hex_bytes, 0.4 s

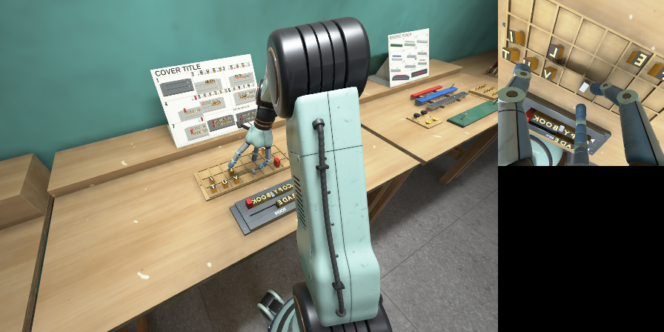R 17 509 552, -17 98 -7, 91 19 37, 75, tips 0 -87 145, 22 12 147, -21 12 147. Base. Camera 577, 0 69 72, 100 0 0

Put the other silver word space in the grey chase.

81180188F800800800777800800800800800800800800800800800800
